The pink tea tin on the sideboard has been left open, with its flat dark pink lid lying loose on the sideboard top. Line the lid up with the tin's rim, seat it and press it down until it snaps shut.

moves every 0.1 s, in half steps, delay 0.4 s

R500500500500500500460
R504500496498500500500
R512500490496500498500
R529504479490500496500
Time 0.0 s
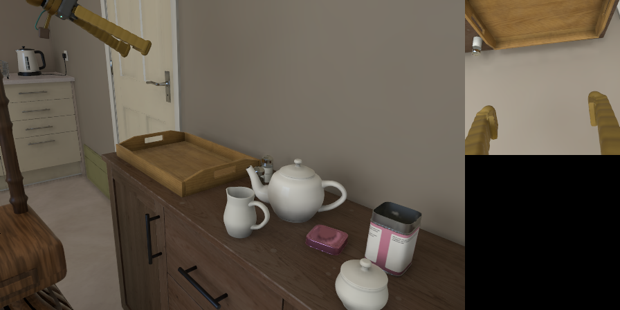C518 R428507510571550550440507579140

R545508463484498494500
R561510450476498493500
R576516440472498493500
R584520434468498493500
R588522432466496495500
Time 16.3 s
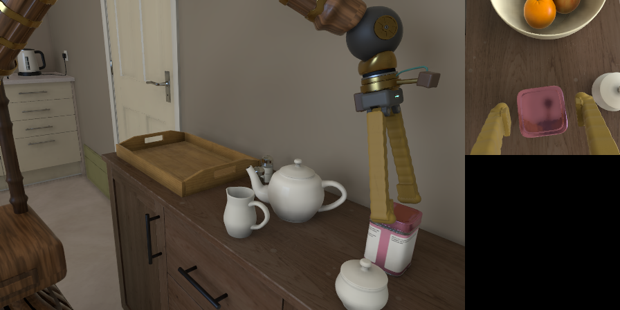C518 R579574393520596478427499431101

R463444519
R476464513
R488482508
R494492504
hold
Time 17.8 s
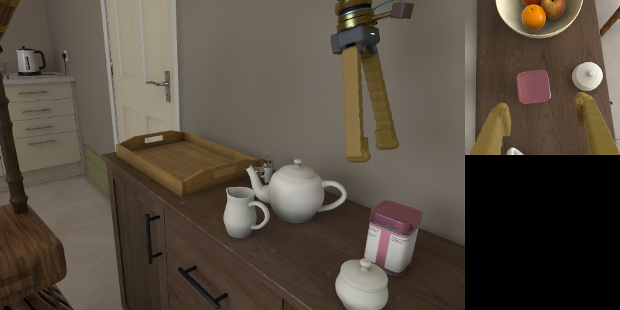C518 R567548400520596478427499431101

hold
hold
hold
hold
hold
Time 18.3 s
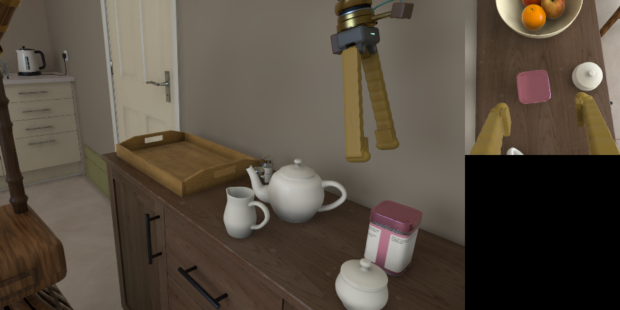C518 R567548400520596478427499431101

done
